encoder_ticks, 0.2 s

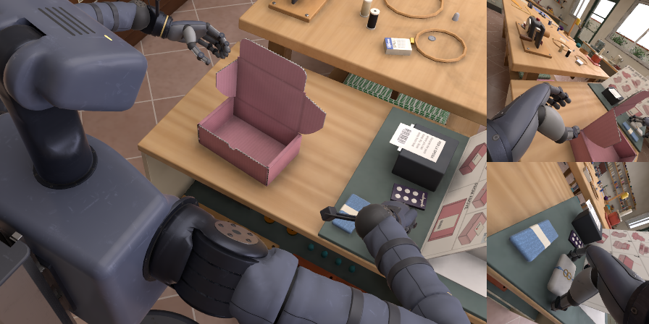R joints 46 79 -75 118 23 -53 53, 476 -402 828, 6 -31 -95, 99 11 3, 95, tips 15 -8 124, 23 102 125, 6 102 126, -10 40 67, -22 39 60. L joints 80 39 -107 52 0 50 156, 669 176 942, -25 -88 -40, -97 24 8, 52, tips 15 -14 124, 21 -80 126, 4 -81 126, -12 -81 122, -27 -83 109. Torso joints 686. Base. Camera -187 -395 1800, 54 30 -78, 52 -86 3
2568,2943,1198,3385,2314,1446,2648,95,15,-8,124,23,102,125,6,102,126,-10,40,67,-22,39,60,2958,2493,828,2635,2047,2613,3826,52,15,-14,124,21,-80,126,4,-81,126,-12,-81,122,-27,-83,109,686,0,0,2048

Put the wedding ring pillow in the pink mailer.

2568,2943,1198,3385,2314,1446,2648,75,15,6,125,23,89,125,6,91,126,-10,40,66,-21,38,60,2957,2493,828,2634,2047,2613,3825,52,15,-14,124,21,-79,126,4,-81,126,-12,-81,122,-27,-83,109,686,0,0,2048
